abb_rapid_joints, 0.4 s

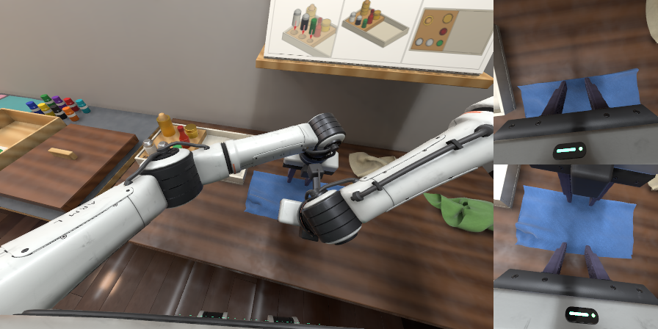R joints 107 23 -130 134 54 -70 131, 377 -130 827, 42 -7 -91, -17 -98 0, 46. L joints 69 -16 -77 58 -130 87 60, 509 -149 826, 25 -4 -97, -17 -99 0, 46. Torso joints 338. Base. Head 3 49. Camera 148 4 1304, 66 3 -75, 5 -100 0
T_ROB_R: MoveAbsJ [107.1,22.9,-130.4,134.2,54.3,-69.7,130.5], vmax, fine, tool0;
T_ROB_R: g_MoveTo 45.9;
T_ROB_L: MoveAbsJ [69.3,-15.7,-77.2,58.1,-129.8,87.1,60.5], vmax, fine, tool0;
T_ROB_L: g_MoveTo 45.9;
Set_torso [337.8];
Set_base [0.0,0.0,0.0];
Set_head [3.0,48.7];

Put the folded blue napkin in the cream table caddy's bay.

T_ROB_R: MoveAbsJ [106.6,22.9,-130.8,133.9,53.5,-69.5,130.6], vmax, fine, tool0;
T_ROB_L: MoveAbsJ [69.0,-15.8,-77.5,57.6,-130.0,86.4,60.3], vmax, fine, tool0;
Set_base [-0.3,0.0,0.0];
Set_head [2.9,48.6];
